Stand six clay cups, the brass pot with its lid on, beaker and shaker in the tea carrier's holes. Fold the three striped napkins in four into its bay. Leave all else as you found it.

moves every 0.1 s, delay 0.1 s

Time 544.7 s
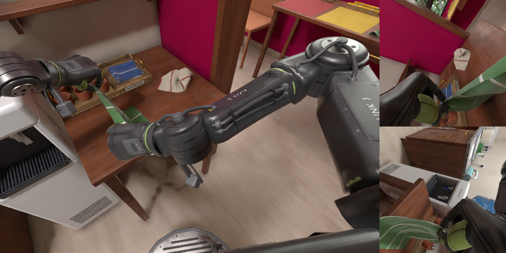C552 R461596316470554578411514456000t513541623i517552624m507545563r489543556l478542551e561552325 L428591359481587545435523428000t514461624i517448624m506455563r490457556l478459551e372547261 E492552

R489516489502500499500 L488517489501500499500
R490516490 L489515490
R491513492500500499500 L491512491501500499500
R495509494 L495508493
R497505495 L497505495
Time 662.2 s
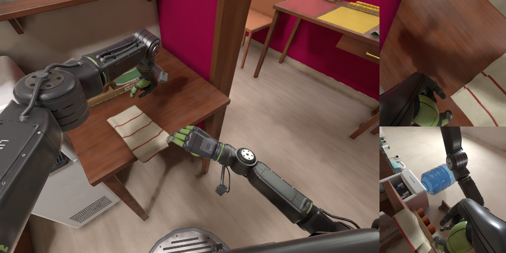C552 R488624332426541553448415491013t515527625i515566626m506544574r490540566l479539560e587623256 L450614381432571482455440434014t515474624i516433625m507456574r490460566l478461560e435555309 E492552

R498501495497506508500e482509477 L494484488514494495500t500501500i499499500e453488491
R497501494498506508500e479507476 L494485487514494494500
R497501494498506508500i500501500 L494485487514493494500t500502500i500498500
R497502495497506508500 L493487486513493495500
R498501495498505507500 L494486488513494495500
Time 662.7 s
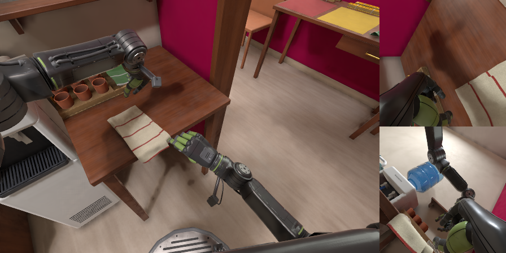C552 R487625330426533559460408501014t515527625i515567626m506544574r490540566l479539560e576628243 L447607375441581495459465416017t515475624i515431625m507456574r490460566l478461560e413550303 E492552

R498501495498505507500 L496487490511494495500
R499501496498504505500 L497490492508495496500
R499500497499502503500 L498493494506497498500
R500499499500501502500 L498496496
L500498498501500500500
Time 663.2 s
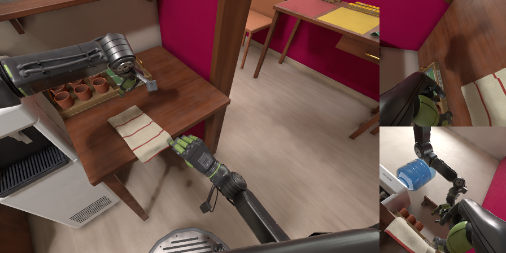C552 R487625329428528563468405505014t515527625i515567626m506544574r490540566l479539560e569629237 L445603372446584504463480409017t515476624i515431625m507456574r490460566l478461560e405549299 E492552

hold
hold
hold
Rt500499500 L500499497502499500500t500501500
R500500499500501501500 L500499494504498499500i499499500
R500501498500501502500 L500499489506497498500
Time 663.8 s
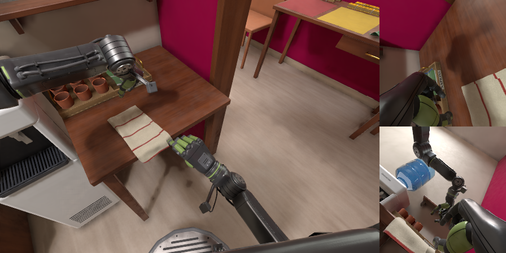C552 R487625329428527563469405506014t515526625i515567626m506544574r490540566l479539560e569629236 L445603371447584505464483408018t515476624i515430625m507456574r490460566l478461560e403549298 E492552

R500501498501501503500i500501500 L500500486509496497500t500502500i500498500
R500501498501501503500 L499501483512495496500i500498500
R500502498501502504500t500499500 L499501480514494496500t500503500i500497500
R500502498501502504500 L500500480514494496500i500498500e485505489
R500502499501501504500i500501500 L500501480514494495500t500502500i500498500
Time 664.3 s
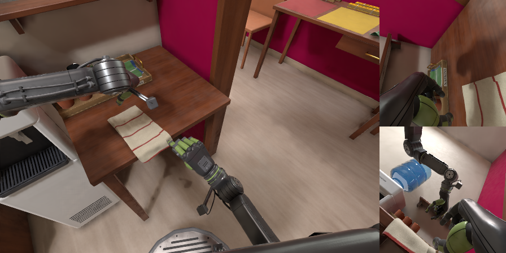C552 R487626328428522566475403505016t515525625i515568626m506544574r490540566l479539560e563630233 L445604363452585520473507404022t515479624i515427625m507456574r490460566l478461560e395552293 E492552

R500502499501501504500 L500501480514494495500
R500502499502501504500 L500501479514494496500t501502500i500498500
R500502498501502504500 L501501479514494496500
R501502498501502504500t500499500 L501501480514494496500t500502500i500498500
R501502498501501503500 L500501480514494496500
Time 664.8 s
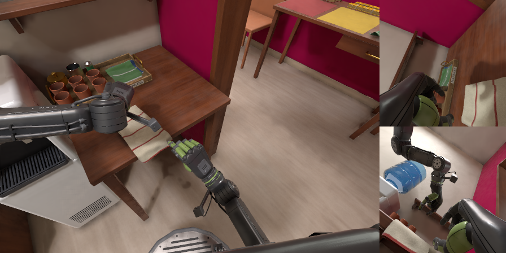C552 R487627328428515568482402503016t515525625i515568626m506544574r490540566l479539560e558630231 L445604353457582537485534407026t515481624i515425625m507456574r490460566l478461560e391559288 E492552

R501502499501501503500i500501500 L500501480514494495500t500502500i500498500
R500502499501502504500 L501502480514494495500i500499500e500514497
R500502499501502504500i500502500 L502503480514494496500t500502500i500498500e504514500
R500503499501501503500 L504505478514494496500t500502500
R500504499501501502500t500498500 L507508477513494496500t500503500i500498500
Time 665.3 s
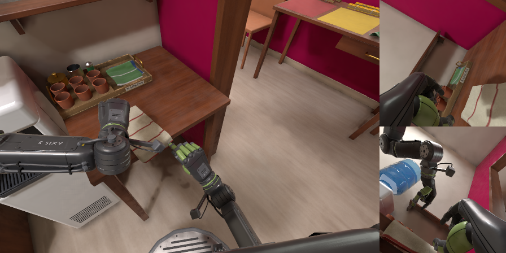C552 R487630328429510570488401502018t515524625i515570626m506544574r490540566l479539560e553630231 L446606343459574554499558419030t515484624i515422625m507456574r490460566l478461560e391568287 E492552

R501503499 L509509478512495497500
R501503498500500501500 L510509480510496497500e513529500
R501503499 L511510481509496497500t500502500i500498500e509548485
R500504499t501499500i500502500 L512513478510496497500e511568467
R500505499t501501500i500500499 L513517473512495497500t500501500i500499500e516572457
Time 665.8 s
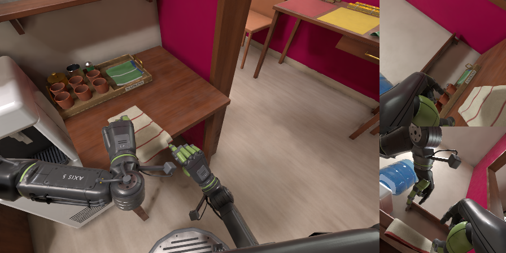C552 R487632327430508571490401502020t515522625i516571626m506544574r490540566l479539560e552630231 L451612332459565564510573432034t515487624i515420625m507456574r490460566l479461560e397591281 E492552

R500506498t500498500i499502500e503501503 L515519470513494497500t500502500i500498500e522563456
R500506498t500499500i499500500e505501504 L517520469514494496500t500501500i500499500e526552458
R500507500t500497500i500503500e503501504 L518521473514494496500t500503500i500497500e526542461
R499506502t500501500i500500499e499501505 L517523479512495497500t500501500i500499500e526534464
R497506504t500496500i500504500e498501507 L516525489509497498500t500504500i500496500e524526469
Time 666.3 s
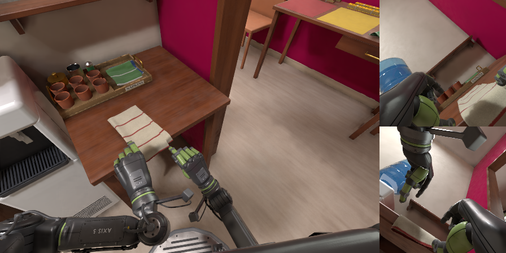C552 R486635327430508570490401502023t515521625i515573625m506544574r490540566l479539560e553630233 L459623318456552573522585453037t515489624i515417625m507456574r490460566l479461560e410618260 E492552

R494506506t500499500i500501500e498502510 L515528500505498498500t500501500i500499500e523521473
R493505507t500495500i500505500e497502511 L514528508503499499500t500504500i500496500e523517477
R494504507t500499500i500501500e496501510 L512525512t500501500i500499500e521513481
R495503506t500497500i500503500e497501509 L509520512t500503500i500497500e517509486
R496502505e500501507 L506514508e511506490
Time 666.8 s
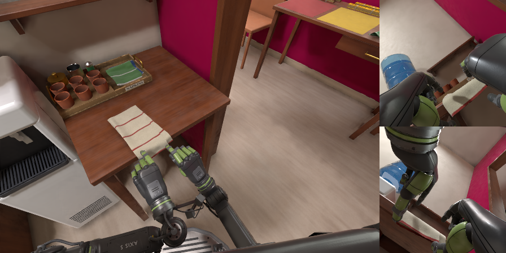C552 R483638331429508570490400502028t515517625i515576625m506544574r490540566l479539560e551631238 L466636321455548575524588458042t515492624i515414625m507456574r490460566l479461560e422626248 E492552

R498501503e501501505 L503507504e506503495
R500501500500500500500e501500502
hold
hold
hold
hold
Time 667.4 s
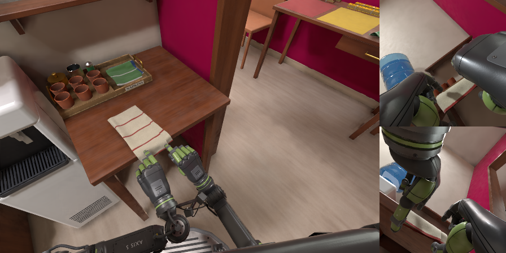C552 R482639331429508570490400501030t515516625i515578625m506544574r490540566l479539560e551631239 L467638322456548575524587458044t515494624i515413625m507456574r490460566l479461560e423627247 E492552

hold
R500499501 L500500501
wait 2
Rt500499500 Lt500501500i500499500
R499500501i500501500 L500499501
R499500502t501498500i500502500 L499498502t500504500i500496500e501502495
R498499503 L498497503499500500500i500497500e500501494
